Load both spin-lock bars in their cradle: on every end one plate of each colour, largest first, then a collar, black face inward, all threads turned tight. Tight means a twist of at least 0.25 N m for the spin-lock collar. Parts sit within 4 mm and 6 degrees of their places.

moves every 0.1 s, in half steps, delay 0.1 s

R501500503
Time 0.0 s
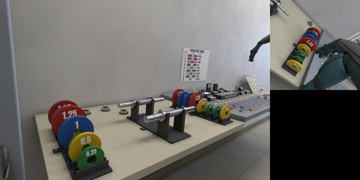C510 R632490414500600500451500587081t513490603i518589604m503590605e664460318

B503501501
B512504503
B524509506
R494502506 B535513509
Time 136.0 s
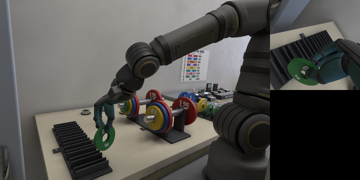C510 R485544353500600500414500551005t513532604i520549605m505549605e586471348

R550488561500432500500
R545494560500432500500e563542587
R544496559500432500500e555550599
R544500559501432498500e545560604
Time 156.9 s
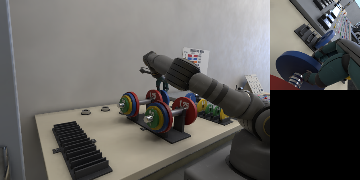C510 R539541467502600501580498560019t513523604i520555605m506555605e539507373

R502496501m499500500
R502472501
R503446502499496502500t500499500i500502500m500501500
R511444508494476508500
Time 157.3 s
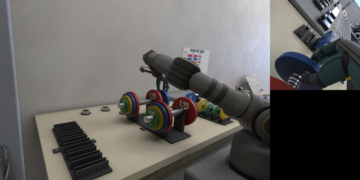C510 R539538467502600501580498560020t513523605i520555605m505556605e539506374

R521460515485454517500t500498500i500503500m500502500
R528482520480436525500t500498500m500502500
R531498522477426528500i500502500m500502500
R526510522478422531500t500498500i500502500m500502500
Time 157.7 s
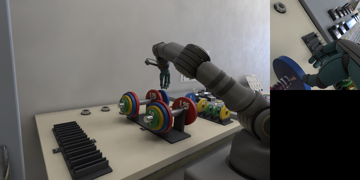C510 R542532469492599491558512580024t513521605i520558605m505558605e545497374

R523520519478420531500t500498500
R514530515478420531500i500502500m500502500e566468552
R506538509478420531500t500498500e555486560
R499546504478422531500e546504570
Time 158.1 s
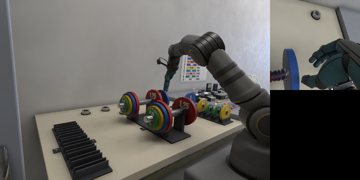C510 R546537471483593467503533594028t513519605i520560605m505560605e560486384

R496550502478426531500e539518573
R492550497482442524500
R486548492488464516500
R477534484494482508500
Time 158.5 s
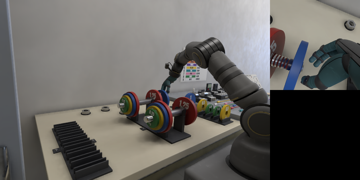C510 R544545471485586451463541583030t513518605i520560605m505561605e566489394

R471518479498494503500
R468504477
R463502473
R461502472
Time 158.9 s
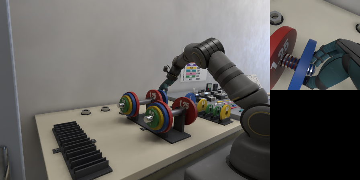C510 R540548467486586450460541582030t512518605i519560605m505562606e565489393

R463500473i501501500
R474500481t502500500
Rm500498499
hold
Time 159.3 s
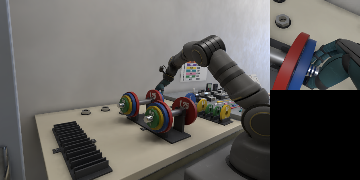C510 R534548463486586450460541582030t512518605i520560605m505562606e563487389

Ri501501500
Rt502500500
R500496500t503500500m500498500
R514476508
R532454518503500500500t502501500i500499500m500499500
R557440524520494502500t500506499i499498500m500497499
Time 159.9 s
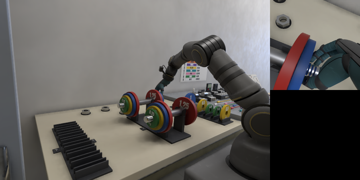C510 R535546464486586450460541582031t514518605i521561605m506562606e564487390

R577440526541486505500t499508499i499497500m500496499e540458465
R588444524559480508500t499508499i499497500m500496499e554446445
R594452524566478508500t500507498i500496499m500496499
R597460526563478508500t500498500i501500500m500500501
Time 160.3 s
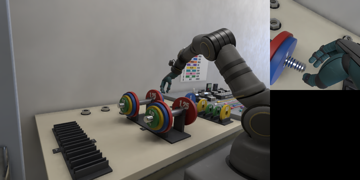C510 R547536469486594468453522585021t513524604i520558605m506558605e570481385

R601466531555480505500t500505499i500497500m500497500
R612476546535488503500t499495502i500500501m500500501
R622486563517494500500t500502500i500499500m500498499
R622510583504498491500t500495501i500501500m500501500
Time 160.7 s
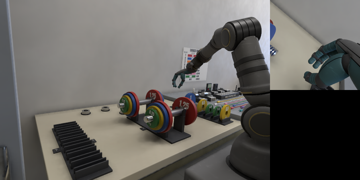C510 R568530477483599501442489581017t513526604i520556605m506556605e582476382

R611532592498500482500
R584546585496500475500
R557546568496500475500
R530530541497500483500e496540546
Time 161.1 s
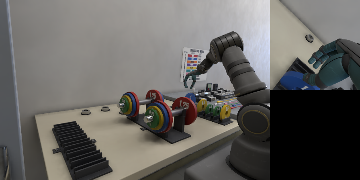C510 R586534491492600501441495581021t513523604i520557605m506557605e582484397

R512514518
hold
hold
hold
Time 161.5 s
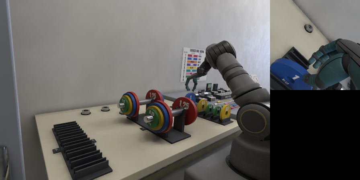C510 R590538496500600499441500581021t513523604i520557605m506557605e582489403

hold
hold
R497498500
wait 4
Re511494495
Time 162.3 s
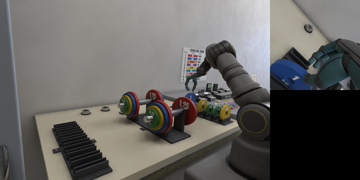C510 R589538496500600499441500581021t513523604i520557605m506557605e582489403

Re523486492
Re531482491
Re534484490
Re533486492
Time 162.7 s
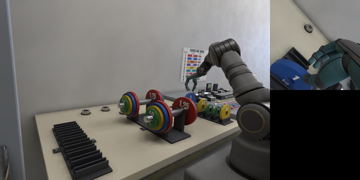C510 R589538496500600499441500581021t513523604i520557605m506557605e586486402

hold
hold
hold
hold
R500522500
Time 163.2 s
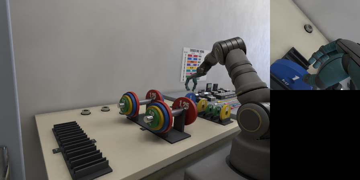C510 R589538496500600499441500581021t513523604i520557605m506557605e589485401

R500544500
R500560500
R500558500
R500540500
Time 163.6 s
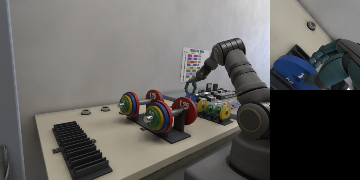C510 R589545496500600499441500581021t513523604i520557605m506557605e589486402

R500520500501500498500
hold
Rt500502500i500498500m500498500
Rt500504500i500496500m500496500
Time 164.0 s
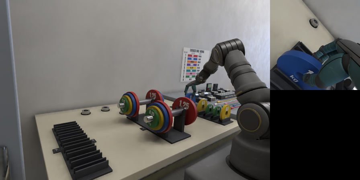C510 R589549496500600500441500581021t513523604i520557605m506557605e589486402

Ri500496500
Rt500504500i500496500m500496500
Rt500503500i500496500m500496500
Rt500503500i500495500m500496500
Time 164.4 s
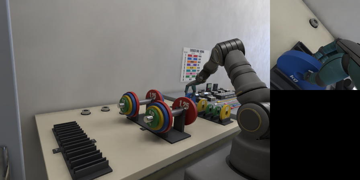C510 R589549496500600500441500581013t513527604i520552605m506552605e589486402

Rt499500500i500499500m499500500
Rt501510497i499496498m499496498
Rt502520492i498492496m499492496
Rt503526488i498488495m500488494
Rt503523489
Rt503523490i498487496
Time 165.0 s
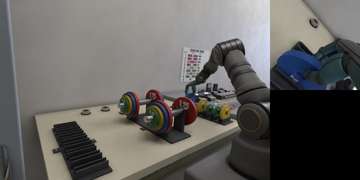C510 R589549496500600500441500581009t513529604i520551605m506551605e589486402

Rt502523490
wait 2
R500480500
R498462499
R492446494500502500500
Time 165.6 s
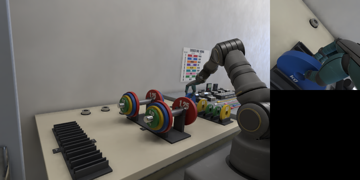C510 R589548496500600499441501581009t513529604i519551605m507551605e589486402

R481446482500504500500
R461454462500510500500
R443470442500514500500
R433490425500518500500t502515493i499492497m498491497
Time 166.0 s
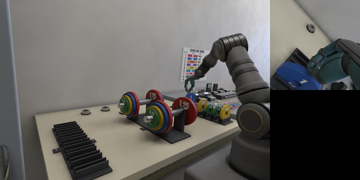C510 R583539490500600500445500584000t513541600i518545604m506545602e587480394

R433506419500520500500i499491496m499493498
R449506421498528499500t500490504i502502501m500504503
R465504428497538500500t500494504i501499501m501500503
R484500434497550500500
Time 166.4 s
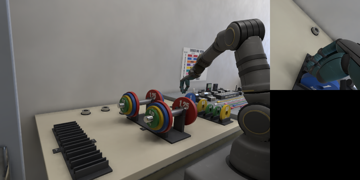C510 R574540477501600500457500590000t513538602i519546604m505545603e586474381

R493502438498552499500t499500502i500497501m500497501
R498500459500536500500t500502500i500497500m500499499
R500500483500518500500t501511496i499494498m499494497
Rt503521490i497489495m499489494
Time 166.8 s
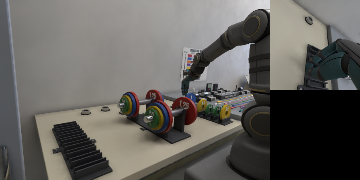C510 R573540467500600500483500599000t513536604i520543605m505543605e593470368

Rt503524488i497488494m499487493
Rt502514494i498493497m500493497
R496496512501498498500t502509496i499494497m501496498
R490490537504494495500t500501499i499499499m500502500
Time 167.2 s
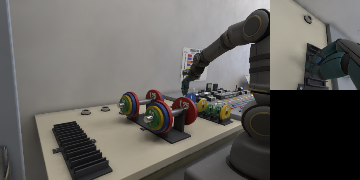C510 R573540468500600500484500599000t513541602i521542605m504539603e593470369

R482480569506488492500t499493501i500503500m500507502
R480474596507482487500t498483501i500512501m500515502
R481470612509476487500t498489502i501505501m500509503
R493472619508472489500t498486501i500509500m500511501
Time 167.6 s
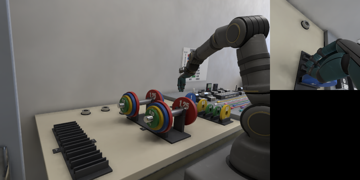C510 R570536480506600503476499597003t513533603i521549606m505547605e585473376

R520482608502464494500t500491501i500506500m500508501
R571502579495456504500i499506500
R608518541490454510500m501504500
R613522508491462516500t501499500i499501499
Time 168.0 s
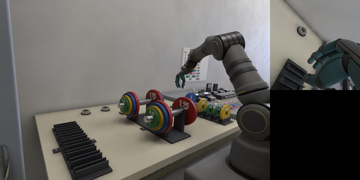C510 R579535498507600503451501587022t512522604i521557606m505557606e586483397

R587518489492474514500
R548512488496486509500
hold
hold
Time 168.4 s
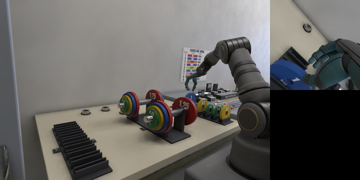C510 R590537497500600500441500581022t513522604i520557605m505557605e592485401

Ri500500501
hold
R500508500
R500528500
R500548500
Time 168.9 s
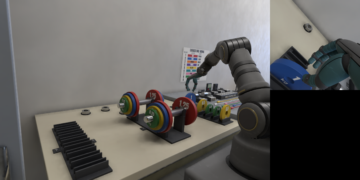C510 R590538497500600500441500581022t513522604i520557606m505557605e593485401

R500560500
R501556498
R500534500
R500514500
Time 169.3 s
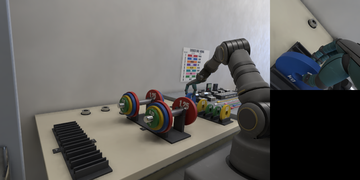C510 R590549496500600500441500581022t513522604i520557606m505557605e593486402

R500502500
Rt500504501i500494500m500495500
Ri500493500
Rt500505500m500495500
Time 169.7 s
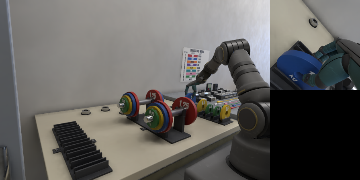C510 R590549496500600500441500581017t513524605i520553606m505554606e593486402

Rt500506500i500493500m500494500
Rt500506499i500498499m500494499
Rt500501500i500497499m500499500
Rt501510497i499493498m500496498
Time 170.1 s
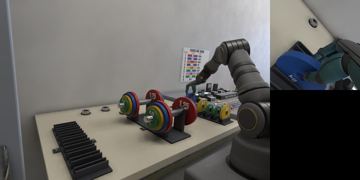C510 R590549496500600500441500581011t513526605i521550606m506550606e593486402

Rt502520492i498488496m499492495
Rt503528487i497485494m499487493
hold
Ri496484493
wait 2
R500482500
R500464500
R495448494500502500500
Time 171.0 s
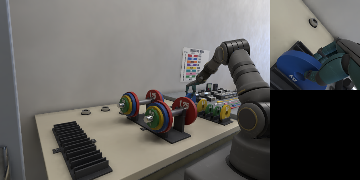C510 R590549496500600500441500581009t513529604i520550606m506550605e593486402

R487444483
R473452463500506500500
R461468442500510500500
R447480423500516500500
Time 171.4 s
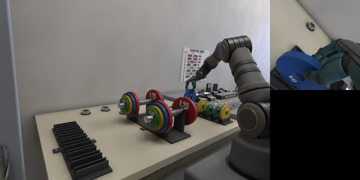C510 R587541493500600500443500582009t513529604i520550606m506550605e591480395

R444488413500518500500
R449492414500520500500
R460494419498522499500
R474494430497534500500
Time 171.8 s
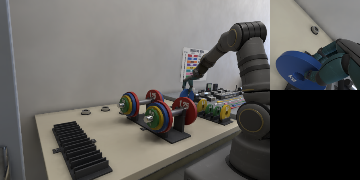C510 R578540477500600500453500588009t513529604i520550606m506550605e591473378

R486494438497546500500
R495494442500554500500
R497494443500556500500
R498494444500556500500
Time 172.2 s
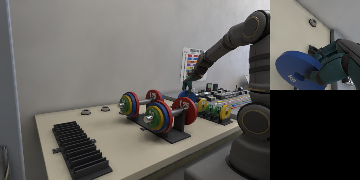C510 R575540467500600499475501597009t513529604i520550606m506550605e594470368

R501492444500556500500
R504492444500556500500
R504492444500558500500
R504494444498558499500
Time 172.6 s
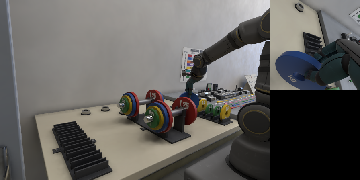C510 R575540457500600500510500600009t513529604i520550606m506550605e599470359

R505494445500558497500
R504494444500558497500
R504494444498558499500
R504496444498558499500
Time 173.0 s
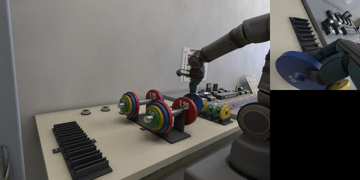C510 R576540445500600500548500588009t513529604i520550606m506550605e600470354

R504496444498558499500
R504496446498554499500
R502496452498546499500
R502496470497530500500
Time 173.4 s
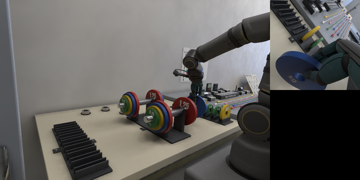C510 R576540435500600501575499567009t513529604i520550606m506550605e600470353

hold
hold
hold
hold
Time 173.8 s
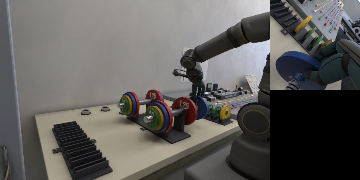C510 R576541432500600500580500559009t513529604i520550606m506550605e600470353

Rt505526488m498487494
hold
hold
hold
